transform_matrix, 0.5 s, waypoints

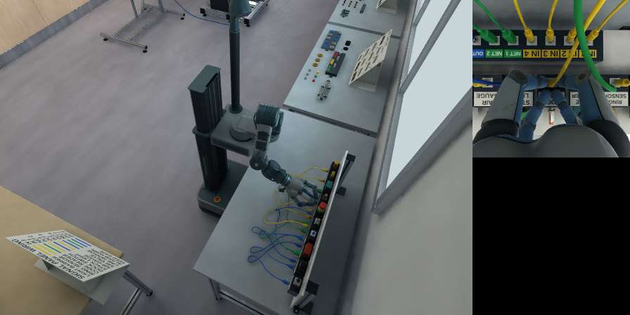R 564 -296 165, 89 -2 -45, 33 70 63, 16, tips 0 -22 155, 23 0 157, 0 13 152, -14 0 152. Base. Camera 495 -1028 1385, -25 54 -81, 91 41 -1
matrix: -0.306 0.332 0.892 0.564 0.712 0.702 -0.016 -0.296 -0.632 0.630 -0.451 0.165; gripper: 0.016; thumb: 0.000 -0.022 0.155; index: 0.023 0.000 0.157; middle: 0.000 0.013 0.152; ring: -0.014 0.000 0.152
base: 0.000 0.000 0.000

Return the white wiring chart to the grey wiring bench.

matrix: -0.306 0.330 0.893 0.547 0.712 0.702 -0.016 -0.295 -0.632 0.631 -0.450 0.168; gripper: 0.015; thumb: 0.000 -0.021 0.155; index: 0.024 0.000 0.157
base: 0.000 0.000 -0.001
